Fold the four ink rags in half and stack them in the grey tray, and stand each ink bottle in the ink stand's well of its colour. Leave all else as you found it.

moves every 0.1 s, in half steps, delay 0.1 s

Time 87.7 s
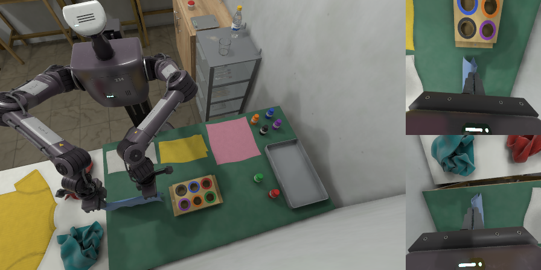C563 R408719279505598480477521595002e349638343 L458719290504598480523479405002e488639371

R498512508 L498512508
R496520512 L496520512
R495526518 L496524516
R494526520496500498500 L496524520498500499500
R495522522494500499500 L495524522496500500500
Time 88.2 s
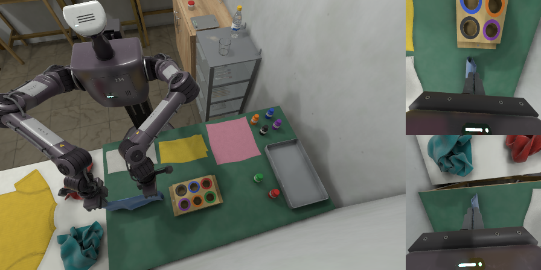C563 R407724281505598480477521595002e345640342 L457724293505598480523479405002e491641371

R494520524490500497500 L494522524490500497500
R494520524488500498500 L496520525487500495500
R493518526486500497500 L493516526486500497500
R493516526487500495500 L493516526486500497500
R494514524487500495500 L494516524486500497500
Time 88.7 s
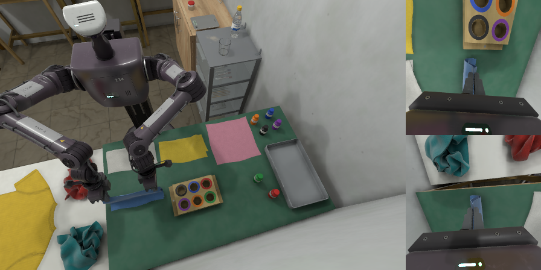C563 R405730288507595469478531592002e337641342 L456730299507595469522469408002e498643375

R494516524488500498500 L493516526488500498500
R493518526488500498500 L493516526488500498500e509502505
R493518526487500495500 L495518527488500496500
R493516526487500495500 L496518525488500496500
R493516526488500498500 L493518526488500498500
